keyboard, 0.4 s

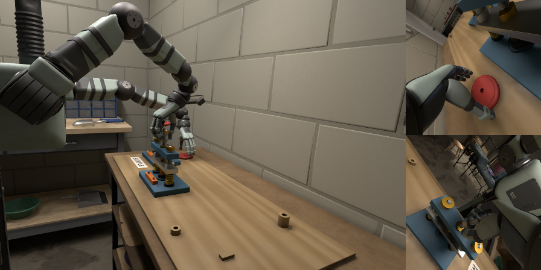R -121 171 825, 0 100 0, -79 0 -62, 26, tips 12 20 104, 20 59 105, 5 58 105, -9 34 55. L -69 311 1165, 0 100 0, -47 0 88, 81, tips 13 13 102, 17 -92 103, 4 -92 104, -11 -93 101. Base. Camera 353, 1 19 98, 100 -6 0

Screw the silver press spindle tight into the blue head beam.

R> q5 x3 thumb 0 -2 0 index 1 0 0 middle 1 0 0
